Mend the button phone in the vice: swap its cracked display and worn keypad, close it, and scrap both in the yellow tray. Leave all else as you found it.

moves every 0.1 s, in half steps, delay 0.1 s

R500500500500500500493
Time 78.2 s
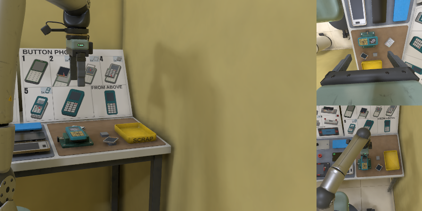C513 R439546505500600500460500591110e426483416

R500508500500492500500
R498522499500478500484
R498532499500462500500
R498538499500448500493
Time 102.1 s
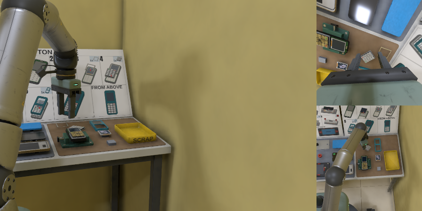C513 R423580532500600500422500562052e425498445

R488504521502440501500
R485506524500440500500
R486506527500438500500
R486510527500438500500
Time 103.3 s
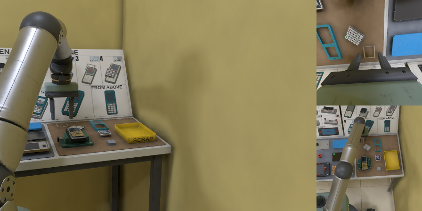C513 R415587545500600500408500460052e429509458

hold
hold
R498510499500500500495
R500520500500500500491
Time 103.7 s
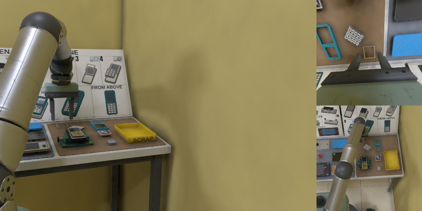C513 R415588545500600500408500460050e429509458

R500522500
R500518500
R500514500
R500510500
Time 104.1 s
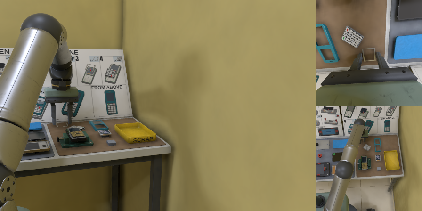C513 R415592545500600500408500460043e429510459

hold
hold
R500500500500500500496
hold
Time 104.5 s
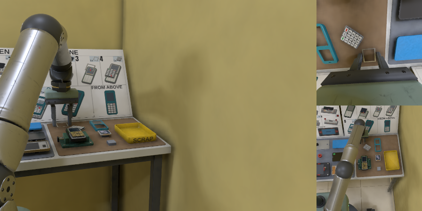C513 R415593545500600500408500460043e429510459

R500500500500500500490
hold
hold
hold
R501486496
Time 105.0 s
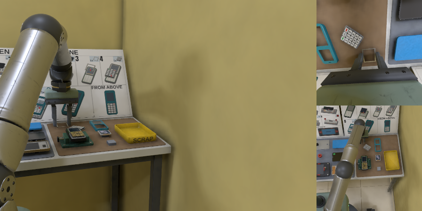C513 R415593545500600500408500460038e429510459

R506470489
R521460465
R534458440
R543460422
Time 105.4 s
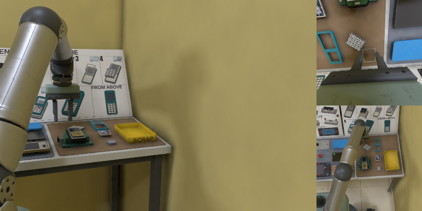C513 R419587539500600500408500460038e430506455

R545470416497500501500
R546478415
R548484415
R543494422
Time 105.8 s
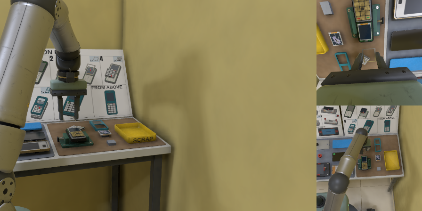C513 R428580521499600500408500460038e433493438

R536506435
R523514459
R511518481
hold
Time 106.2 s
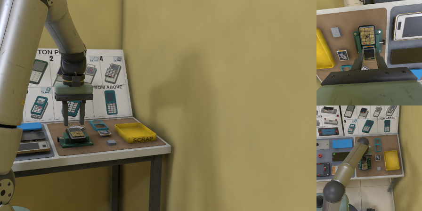C513 R435582509499600500408499460038e433488426

R501504498
hold
hold
hold
R499504502
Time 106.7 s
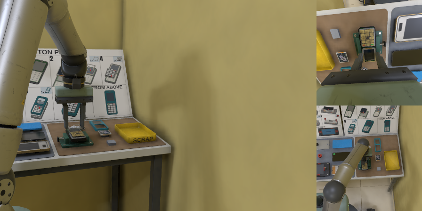C513 R435583508500600500408499460038e434488426

R499506502
R500506500
R501506498
R500506500
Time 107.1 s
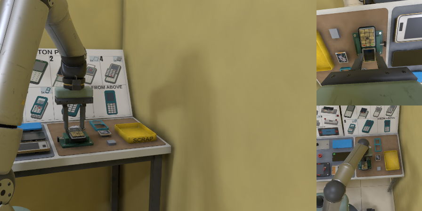C513 R435584509500600500408499460038e434488426

R500504500
R500502500
R500502500
hold
